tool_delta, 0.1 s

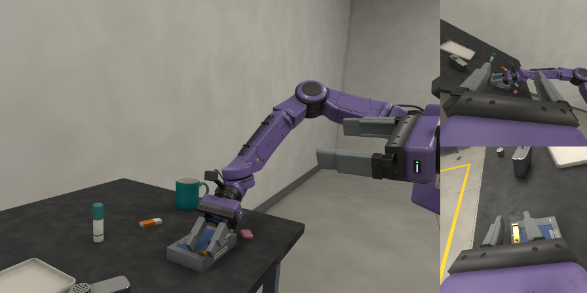R -24 337 644, -39 59 -71, -87 0 49, 42. L 182 65 464, -75 7 65, 59 -37 72, 94. Camera 391, 1 17 99, 100 -5 0

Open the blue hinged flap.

R506500491485500511500 L500501500
